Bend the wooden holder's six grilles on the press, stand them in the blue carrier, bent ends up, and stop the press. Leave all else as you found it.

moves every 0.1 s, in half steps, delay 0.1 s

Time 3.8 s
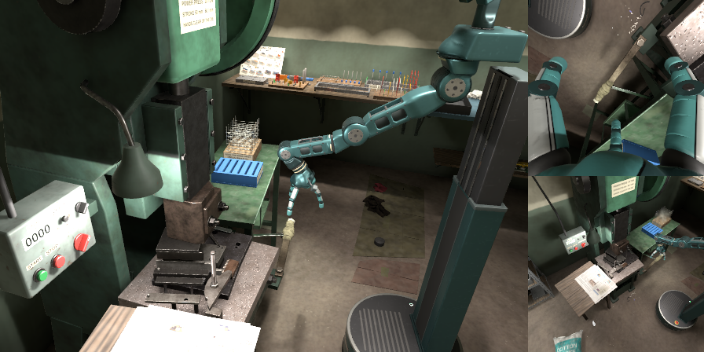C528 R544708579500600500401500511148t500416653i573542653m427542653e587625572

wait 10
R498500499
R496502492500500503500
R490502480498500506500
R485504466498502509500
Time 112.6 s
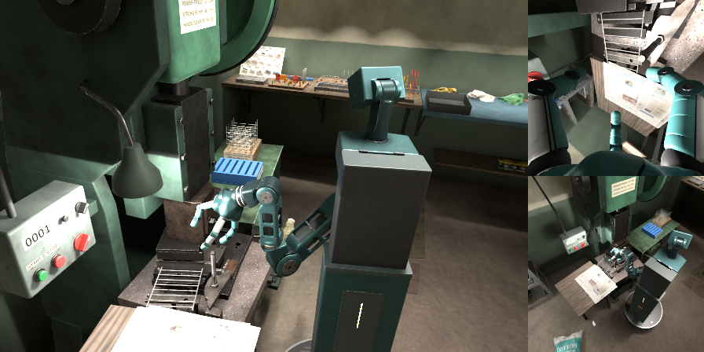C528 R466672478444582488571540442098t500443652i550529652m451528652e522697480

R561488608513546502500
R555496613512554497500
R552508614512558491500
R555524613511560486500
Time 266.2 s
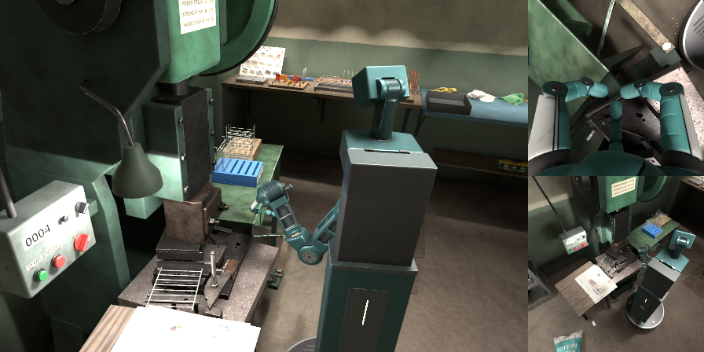C528 R506712571486591539493538408020t500479636i514508636m485509636e548720520

R462422387504466508500t500501500i499499499m501499500
R463422385504464511500t500502498i496498497m505497498
R465424384503462512500t500501500i499500499m501500500
R467426383500460513500t500503499i497498498m502499498
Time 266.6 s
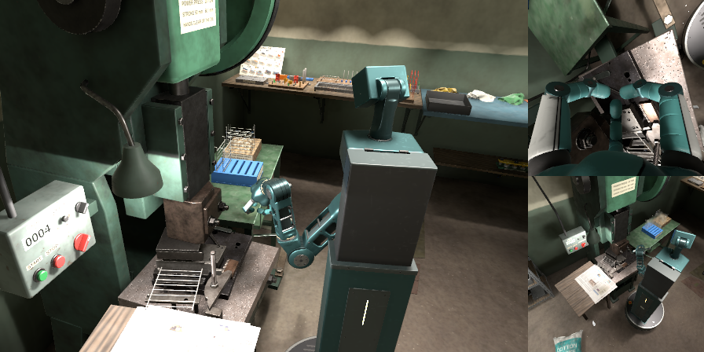C528 R496693543469588537517543411015t500482636i513507636m487507636e537713507

R465430384500460513500t500501501i502501501m498501501
R460436383499458512500i502501502
R453442383497456510500
R445452384495454506500
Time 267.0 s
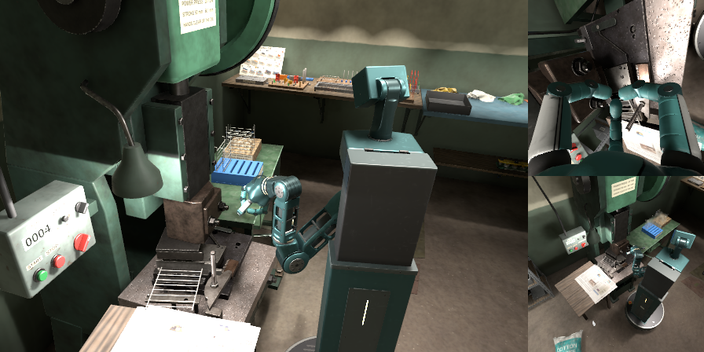C528 R488678517451584525538546420013t500484636i512507636m487507636e529703490

R435466387494456501500
R429488392490460493500
R423510395490464487500
R422528407492472481500
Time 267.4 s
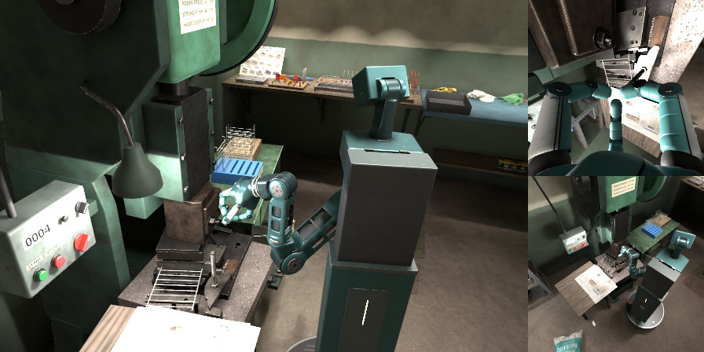C528 R474670492446584505562543434015t500484636i513508637m487508636e524695481

R421542419492482477500
R423552433495488476500
R426560445500492477500
R430566460501494478500
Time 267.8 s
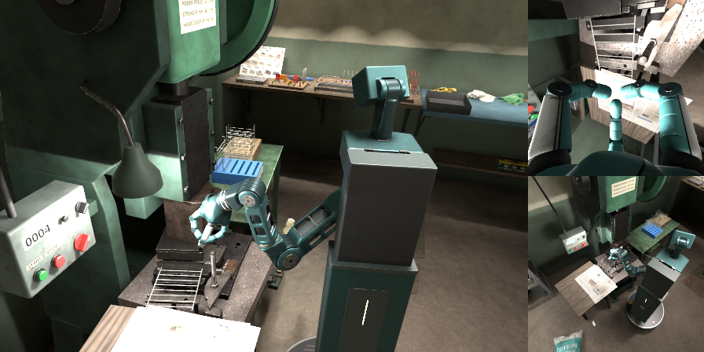C528 R458678473461592494578529444015t500484636i513508637m487508636e521689479

R432572474503496480500
R435580494506498479500
R439584515504498478500
R446590539504500478500
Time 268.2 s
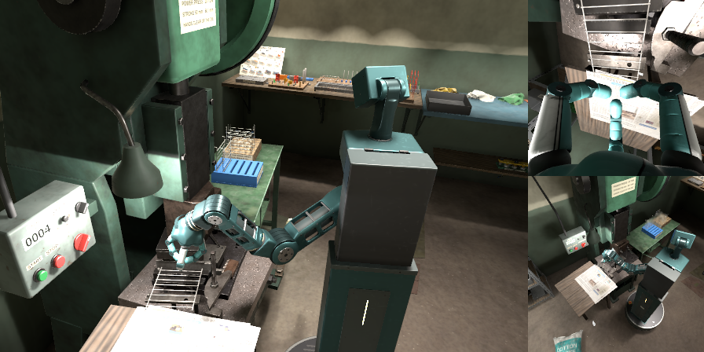C528 R444694466478597496584517448015t500484636i513508637m487508636e517683480

R453594557503500480500
R464592565502502481500
R475584566500502483500
R485566554500502490500
